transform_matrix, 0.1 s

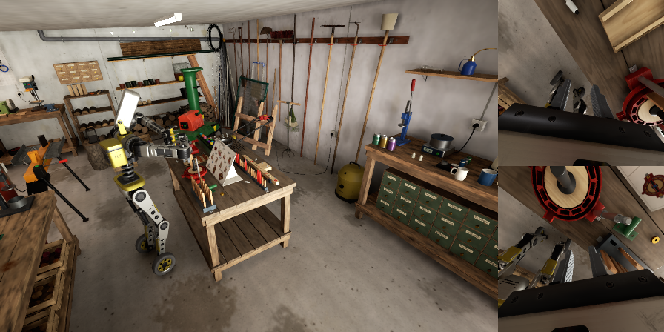R 381 -199 992, 1 0 -100, 59 -80 1, 29. L 421 169 914, -1 0 -100, 46 -89 0, 38. Base. Camera -452 -1819 1878, 60 64 -48, 71 -70 -5
right matrix: 0.805 0.594 0.012 0.381 0.594 -0.805 0.000 -0.199 0.010 0.007 -1.000 0.992; gripper: 0.029
left matrix: 0.886 0.464 -0.007 0.421 0.464 -0.886 -0.003 0.169 -0.007 -0.001 -1.000 0.914; gripper: 0.038
base: 0.000 0.000 0.000

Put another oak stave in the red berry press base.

right matrix: 0.644 0.765 0.004 0.360 0.765 -0.644 -0.002 -0.245 0.001 0.005 -1.000 0.976
left matrix: 0.886 0.464 -0.007 0.421 0.464 -0.886 -0.002 0.169 -0.007 -0.001 -1.000 0.914
